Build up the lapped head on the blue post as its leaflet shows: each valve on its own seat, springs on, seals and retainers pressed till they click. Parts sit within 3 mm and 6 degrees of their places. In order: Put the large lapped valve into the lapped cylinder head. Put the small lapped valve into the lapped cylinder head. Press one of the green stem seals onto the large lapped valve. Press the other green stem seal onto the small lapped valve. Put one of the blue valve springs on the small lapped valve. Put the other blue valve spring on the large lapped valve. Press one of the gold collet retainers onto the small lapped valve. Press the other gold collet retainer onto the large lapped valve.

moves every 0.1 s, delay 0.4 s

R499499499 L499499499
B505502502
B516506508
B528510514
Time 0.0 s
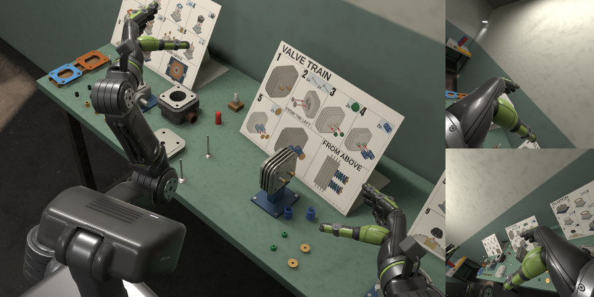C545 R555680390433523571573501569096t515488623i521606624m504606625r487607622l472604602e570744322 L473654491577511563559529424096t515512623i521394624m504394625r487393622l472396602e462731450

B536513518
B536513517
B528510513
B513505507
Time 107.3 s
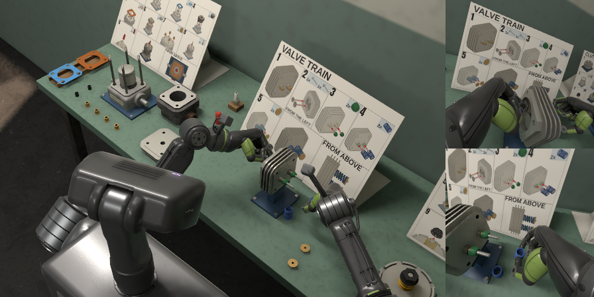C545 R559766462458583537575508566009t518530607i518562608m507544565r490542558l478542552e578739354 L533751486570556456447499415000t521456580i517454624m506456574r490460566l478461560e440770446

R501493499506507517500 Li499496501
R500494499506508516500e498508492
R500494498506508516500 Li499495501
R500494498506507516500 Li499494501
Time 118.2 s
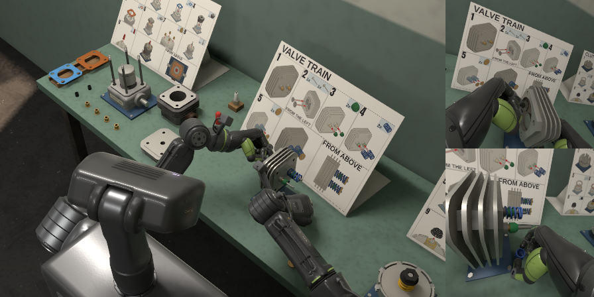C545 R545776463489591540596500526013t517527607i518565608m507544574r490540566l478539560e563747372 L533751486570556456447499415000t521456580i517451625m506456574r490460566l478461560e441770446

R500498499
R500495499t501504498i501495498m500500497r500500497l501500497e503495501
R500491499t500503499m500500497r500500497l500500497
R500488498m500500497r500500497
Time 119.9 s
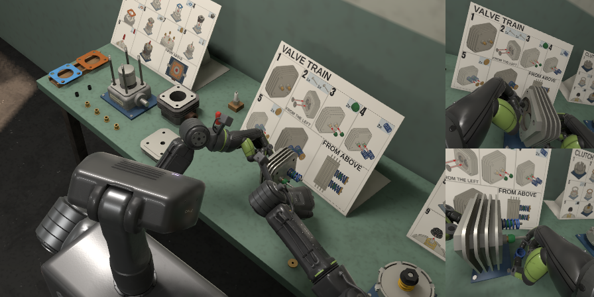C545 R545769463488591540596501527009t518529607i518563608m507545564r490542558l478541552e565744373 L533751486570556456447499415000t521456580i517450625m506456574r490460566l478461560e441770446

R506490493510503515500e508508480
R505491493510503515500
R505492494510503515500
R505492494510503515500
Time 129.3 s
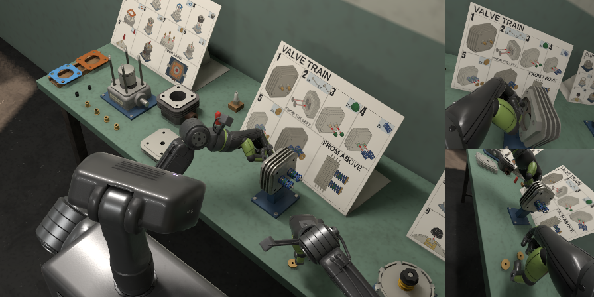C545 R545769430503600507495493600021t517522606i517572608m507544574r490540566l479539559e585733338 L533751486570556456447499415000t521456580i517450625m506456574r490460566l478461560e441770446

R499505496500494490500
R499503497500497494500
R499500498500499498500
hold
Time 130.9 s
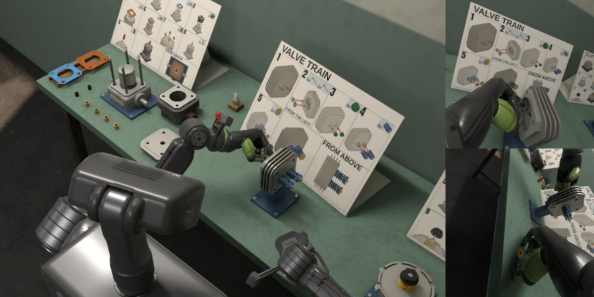C545 R546781427534594509474500597020t517522606i517572607m507544574r490540566l479539559e584736339 L533751486570556456447499415000t521456580i517450625m506456574r490460566l478461560e441770446

Ri500495500
Ri500496500
Ri500496501
Rt500502500i500496501
Rt500503500i500496501
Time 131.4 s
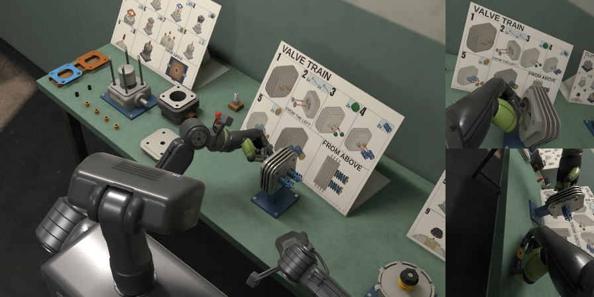C545 R546781427533594509474500597015t517526606i517569607m507544574r490540566l479539559e584737339 L533751486570556456447499415000t521456580i517450625m506456574r490460566l478461560e441770446

Ri501495500
Rt500500499i500499499
Rt500502498i500497498m500500497r500500498l501501498
Rr500500497
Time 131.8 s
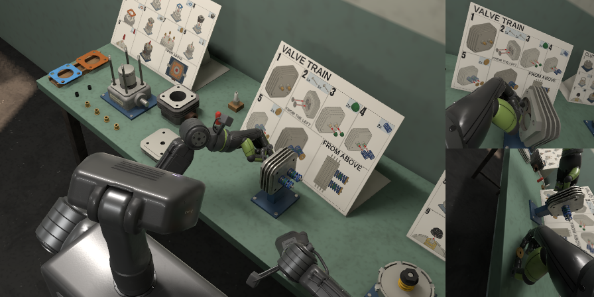C545 R546781427533594510474500597011t517528606i518565608m507544574r490540566l479539559e584737339 L533751486570556456447499415000t521456580i517450625m506456574r490460566l478461560e441770446

R500497498t500504499m500500497l501500497
R500494499i500497500m500500497r500500497l500500498
R500490500t500502500m500500497r500500497l500500498
R499487499t501500500i500498500m500500497l500501498e503490504
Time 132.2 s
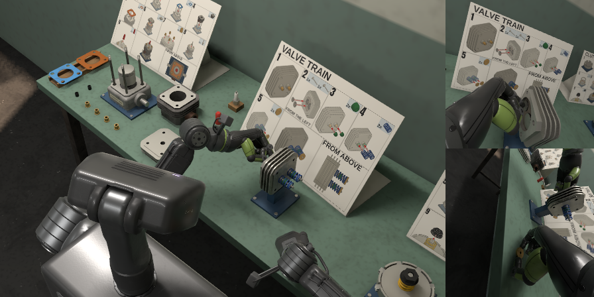C545 R546781427533594509474500597010t517529606i518564607m507544572r490541565l479539558e584737339 L533751486570556456447499415000t521456580i517450625m506456574r490460566l478461560e441770446

R499485499r500501498e503489504
R500486499
R499491499r500501500
hold
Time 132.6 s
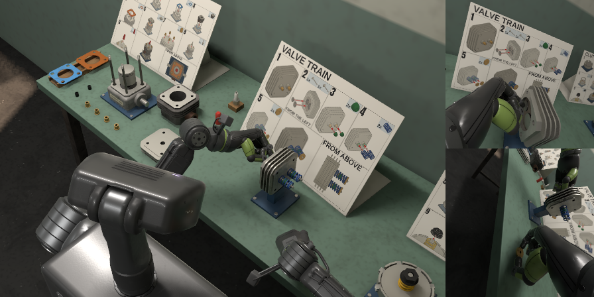C545 R546779427533594509474500597009t517530606i518564608m507544568r490540561l479539555e584736339 L533751486570556456447499415000t521456580i517450625m506456574r490460566l478461560e441770446

hold
hold
hold
R500496500500501501500
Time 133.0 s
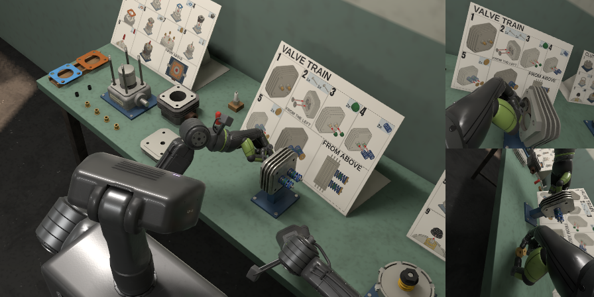C545 R546775426534594509474500597010t518529606i518564608m507544567r490541560l479540554e585732340 L533751486570556456447499415000t521456580i517450625m506456574r490460566l478461560e441770446

R500493500499503503500
R501491502499506507500
R502490503498508511500
R504489506498511513500
R505490508498512514500
R504490509497512514500t499501500i501497499m500500501l500500501
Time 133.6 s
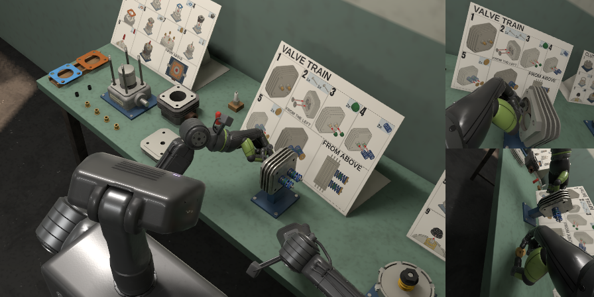C545 R546773427532595508476500597010t518529606i518564608m507544567r490542560l479540554e585732341 L533751486570556456447499415000t521456580i517450625m506456574r490460566l478461560e441770446

R505490510497512514500
R505490512498512514500
R506491512498512514500
R506492512498512514500
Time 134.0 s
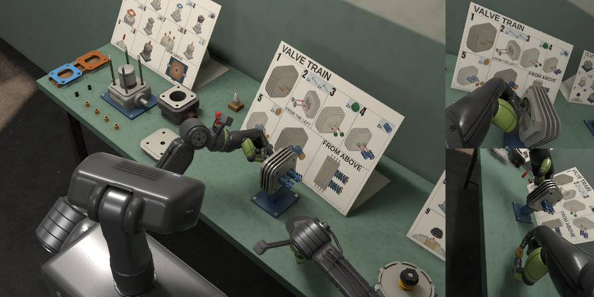C545 R547769430512599501493500600010t518529606i518564608m507544567r490542560l479540554e585731342 L533751486570556456447499415000t521456580i517450625m506456574r490460566l478461560e441770446

R506492513498512514500
R506492513498512514500
R506492513498512514500
R505493513498512514500
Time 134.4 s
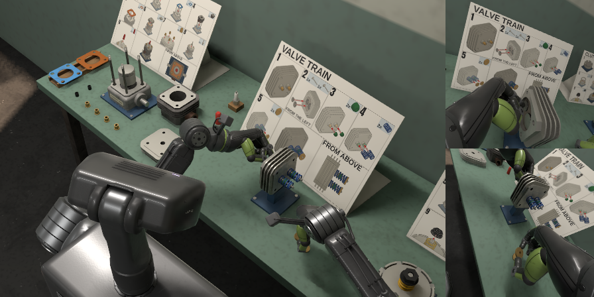C545 R548766435491600497511504599010t517529607i518564608m507544568r490542560l478540555e585731345 L533751486570556456447499415000t521456580i517450625m506456574r490460566l478461560e441770446

R505493512498512514500
R506493512498512514500
R506494513498512514500
R505494513498512514500
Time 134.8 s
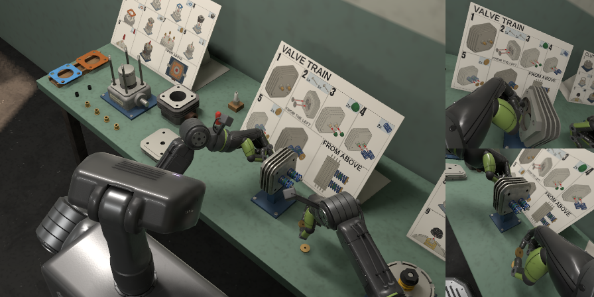C545 R550762441469595497527512596010t517529607i518564608m507544568r490542560l478540555e584732348 L533751486570556456447499415000t521456580i517450625m506456574r490460566l478461560e440770446

R504494512498512514500
R504494511498512515500
R504495511498512515500
R503496511498512514500
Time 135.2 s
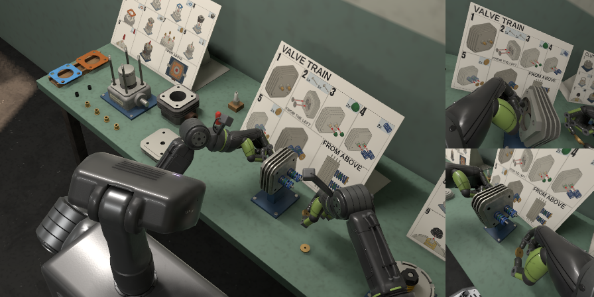C545 R552760447450587501540522589010t517529607i518564608m507544568r490542560l478540555e582733351 L533751486570556456447499415000t521456580i517450625m506456574r490460566l478461560e440770446

R503496510497512514500e497501507
R502496510497512514500e497501506
R502496509498512514500e497503505
R501497509498512514500
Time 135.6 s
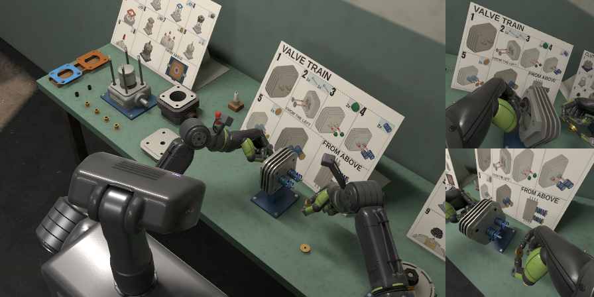C545 R553758453433574509549535580010t517529607i518564608m507544568r490542560l478540555e581734354 L533751486570556456447499415000t521456580i517450625m506456574r490460566l478461560e440770446

R501497508498512514500
R500496507498512514500
R500497507498512514500
R499498507498511514500
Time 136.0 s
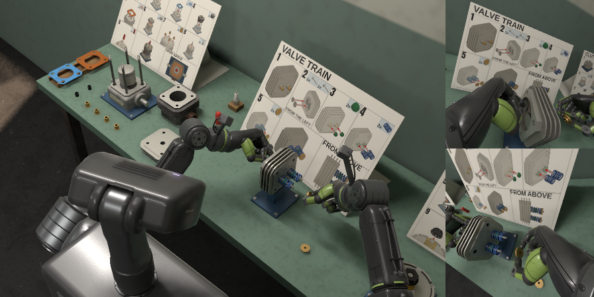C545 R554756457423561518553547571010t517529607i518564608m507544568r490542560l478540555e579735356 L533751486570556456447499415000t521456580i517450625m506456574r490460566l478461560e440770446

R499497506497511514500
R498498505497512514500
R497498504498511513500
R498498502499509510500
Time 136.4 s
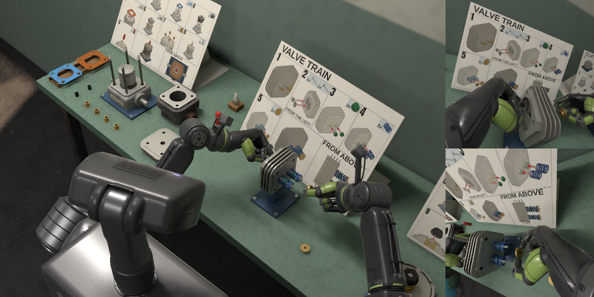C545 R554754462415542533553562558010t517529607i518564608m507544568r490542560l478540555e578738357 L533751486570556456447499415000t521456580i517450625m506456574r490460566l478461560e440770446

R498498501499506507500
R499499500499503504500
hold
hold
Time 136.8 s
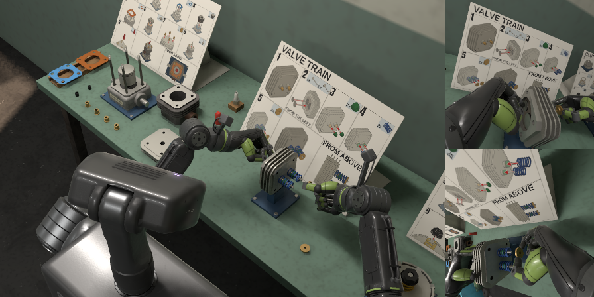C545 R553753465415527545548574547010t517529607i518564608m507544568r490542560l478540555e576741357 L533751486570556456447499415000t521456580i517450625m506456574r490460566l478461560e440770446

hold
R496499502502500501500
R493500505504501503500
R493500506
R493499505501500501500
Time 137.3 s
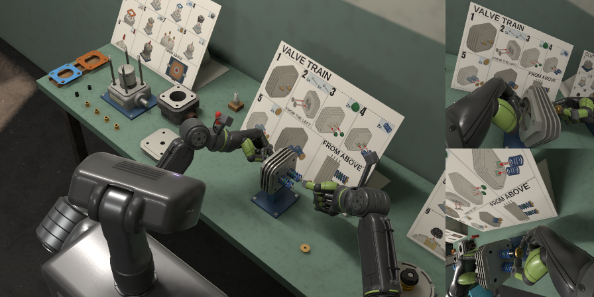C545 R553753466416523549546577544010t517529607i518564608m507544568r490542560l478540555e576742357 L533751486570556456447499415000t521456580i517450625m506456574r490460566l478461560e440770446

R493498505
R494499505
hold
R499499500
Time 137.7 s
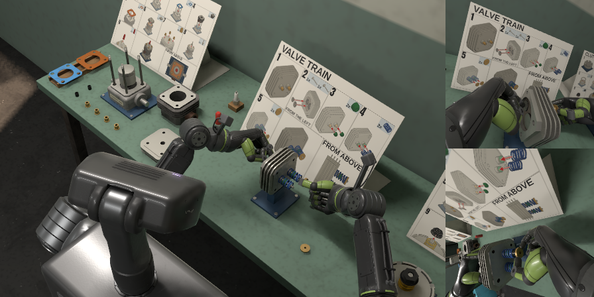C545 R550753468415519550545577546010t517529607i518564608m507544568r490542560l478540555e574744358 L533751486570556456447499415000t521456580i517450625m506456574r490460566l478461560e440770446

Rt501501498i500498499
hold
Rt501501499
Rt499500501i500499500
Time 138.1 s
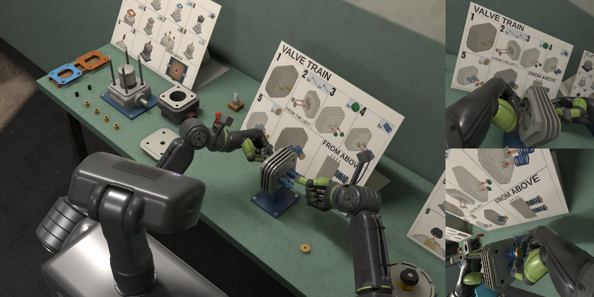C545 R549753470415519550544577546010t517529607i518564608m507544568r490542560l478540555e573744360 L533751486570556456447499415000t521456580i517450625m506456574r490460566l478461560e440770446

Rt499499501i500501500
Rt499496501i500503500
Rt499494502i500505500
Rt500496500
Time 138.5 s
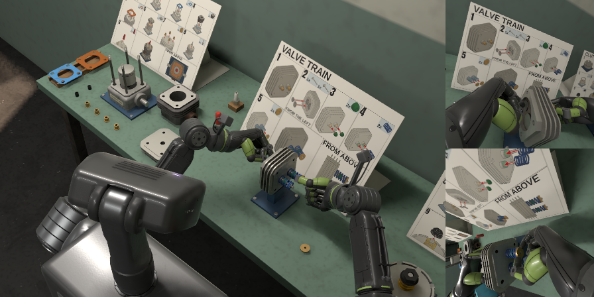C545 R549753470415519550544577546010t518529606i518564608m507544568r490542560l478540555e573744360 L533751486570556456447499415000t521456580i517450625m506456574r490460566l478461560e440770446

Rt500499499m500500503r500500502l500500502
Ri499501500m500500504r500498503l501499503
Rm500500505r500498503
R500499498501502501500r500499503l500499502
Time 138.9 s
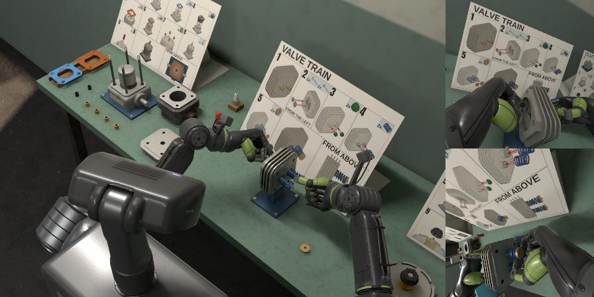C545 R548753470415519550544577546015t517525607i518567608m507544568r490542560l478540555e573744360 L533751486570556456447499415000t521456580i517450625m506456574r490460566l478461560e440770446

R501499497503504502500l500500502
R502499496503505503500
R502498497503505503500r500500501
R501498497502505503500m500500501
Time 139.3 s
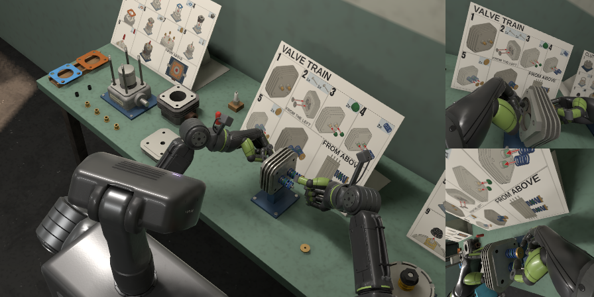C545 R548753470415519550544577546017t517524607i517569608m507544572r490540563l479539558e573744360 L533751486570556456447499415000t521456580i517450625m506456574r490460566l478461560e440770446

R501498497503505502500
R501499497503505502500
R501499497502505503500e501503493
R501498497502504503500
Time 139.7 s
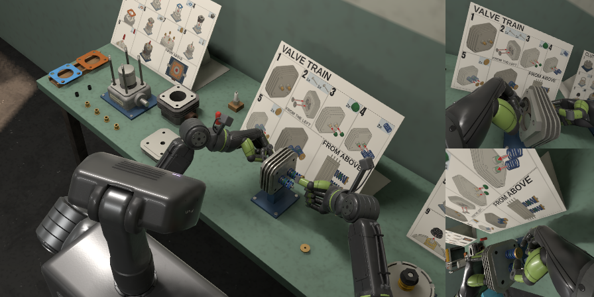C545 R549753470418514556545577546017t517524606i517569608m507544573r490540565l479539559e573747357 L533751486570556456447499415000t521456580i517450625m506456574r490460566l478461560e440770446

R501499497502503502500
R501499498502502501500
hold
hold
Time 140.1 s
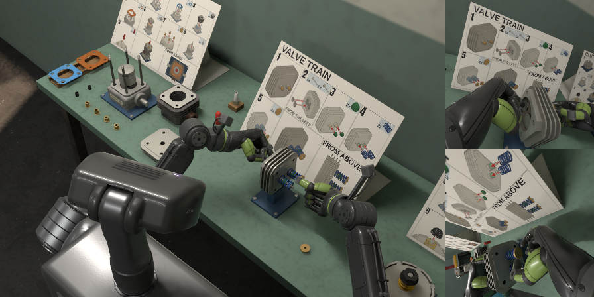C545 R550753469423508563545577546017t517524606i517569608m507544574r490540566l479539560e573749353 L533751486570556456447499415000t521456580i517450625m506456574r490460566l478461560e440770446

Rt500505500i500495500
hold
Ri500495500
Rt500502500i500495500
Ri500495500
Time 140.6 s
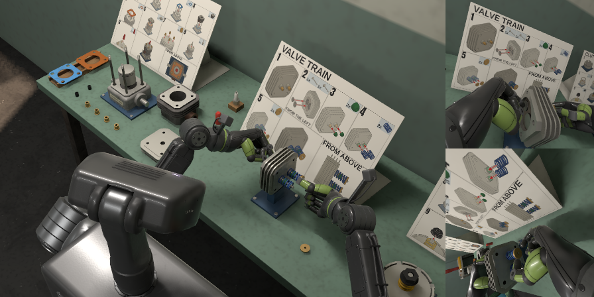C545 R550753469424506565545576546017t517524606i517569608m507544574r490540566l479539560e573750352 L533751486570556456447499415000t521456580i517450625m506456574r490460566l478461560e440770446

Rt501502500i501495500 Li500496501
Rt500503500i500495500
Rt500504500i500496500
Rt500504500i500498500
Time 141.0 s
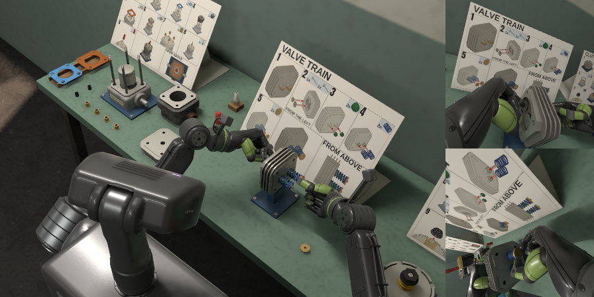C545 R550753469424506565545576546010t517529607i518564608m507544574r490540566l479539560e573750352 L533751486570556456447499415000t521456580i517450625m506456574r490460566l478461560e440770446

Rt500504500 Li499497500
Rt500503500
Rt500499499i500498499
Rt500502498i501496498m500500498r500501499l500500499 L501499498
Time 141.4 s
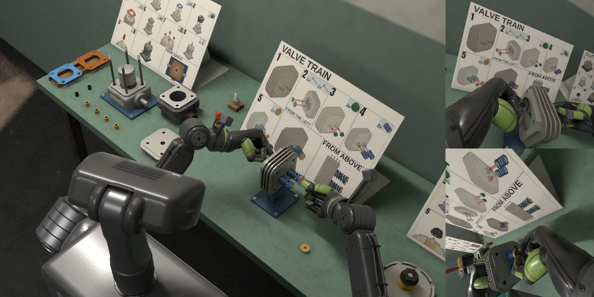C545 R550753469424506565545576546003t517532607i518557608m507544574r490540566l479539560e573750352 L533751486570556456447499415000t521456580i517449625m506456574r490460566l478461560e440770446

R499500500t500500499i500499499m499500500r500501500l501500500 L503500496
R498500501t500503499i500497499m500500499r500500499l500500499 L505501494
R497500503t500501501i500502501m500500501r500500501l500500501 L507501492
R495499504 L508502491i499495501
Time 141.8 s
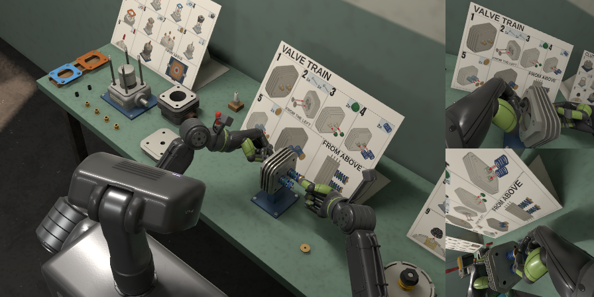C545 R550753469424506565545576546000t518536607i518557608m507544574r490540566l479539560e573750352 L533751486570556456447499415000t521456580i517450625m506456574r490460566l478461560e440770446

R492498505i499504502 L509502490
R490499506t500500502i499504503 Li499494501
R488499508i499505503
R486499509t501500501i500501502l500500499 Li499494501
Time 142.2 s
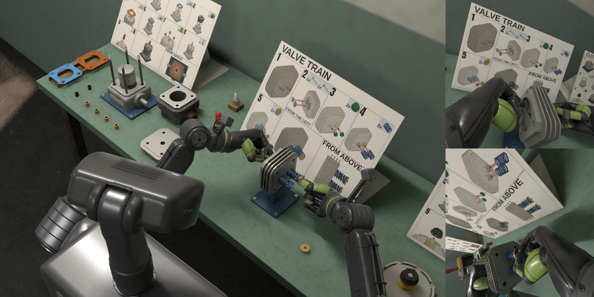C545 R550753470424506565546576546000t517537605i519553606m507544573r490540565l479539559e573750352 L534751486571556457448500414000t521456580i517451625m506456574r490460566l478461560e441771446

Rt501502500i500499501m500500498r500500498l500500498 Li499494501
R487499509m500500497r500500497l501500497 Li499494501
Rm500500497
R488499507t501504500m500500497r500500497l501500497 Li499493501
